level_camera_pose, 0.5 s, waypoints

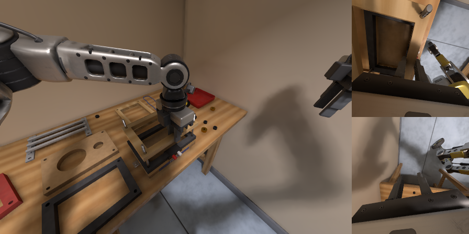R 412 191 266, 0 100 0, -47 0 -88, 37. L -6 297 259, 0 100 0, 65 0 -76, 22. Base. Head 0 40. Camera 1305, 0 64 77, 100 0 0
R603548316500600500453500412037 L499574315500600500565500424022 B500500500 E500500

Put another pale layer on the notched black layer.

L499587315500600501565501424000
